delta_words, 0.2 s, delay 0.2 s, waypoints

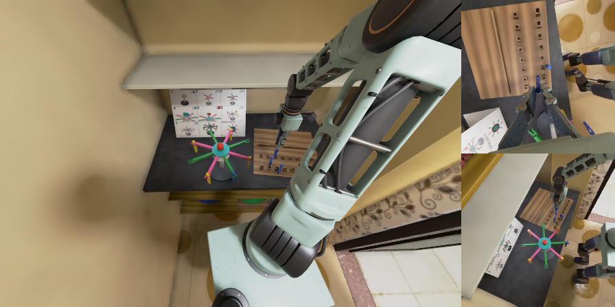R 225 547 476, 1 100 0, 6 0 -100, 13. Camera 752, 0 80 60, 100 0 0

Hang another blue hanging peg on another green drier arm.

R left 90 up 17 away 44 ccw 18 close 4
